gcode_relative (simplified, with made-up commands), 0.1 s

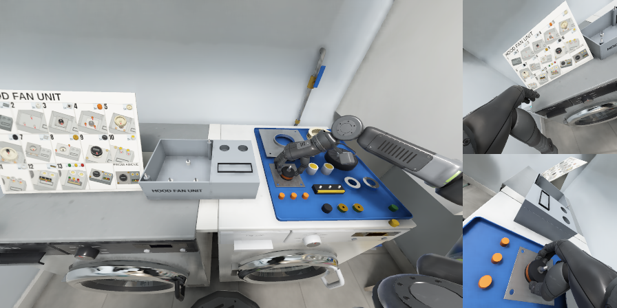R 414 -369 30, 0 0 -100, 54 84 1, 40, tips 15 19 124, 24 73 125, 5 73 125, -10 40 59, -21 40 54. L 330 421 205, 0 0 -100, -100 9 0, 96, tips 15 12 123, 21 -106 124, 4 -106 125, -13 -107 122, -28 -104 102. Base. Head -20 35. Camera 141 -30 444, 69 -28 -67, -34 -94 5

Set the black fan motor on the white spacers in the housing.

T1 G91 G1 X-0.2 Y-0.2 Z6.5 A0.0 B0.0 C0.0 S24.5
T1 M100 (ring) 0.1 1.0 -1.4
